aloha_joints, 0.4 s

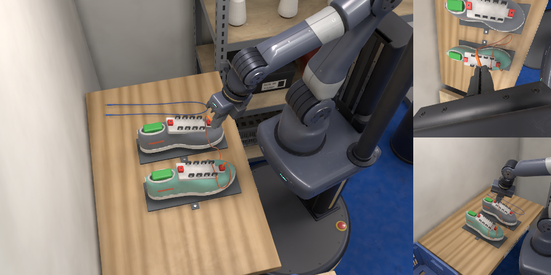R joints 5 -12 117 -7 56 79, 342 -46 269, 32 -13 -94, -94 -17 -29, 2. Torso joints 540. Base. Camera 706 562 1239, -27 -49 -83, -88 48 0
[0.084, -0.204, 2.040, -0.120, 0.976, 1.383, 0.02, 0.540, 0.000, 0.000, 0.000]

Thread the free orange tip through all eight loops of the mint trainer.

[0.059, 0.065, 2.189, -0.126, 0.597, 1.843, 0.00, 0.540, 0.000, 0.000, 0.000]
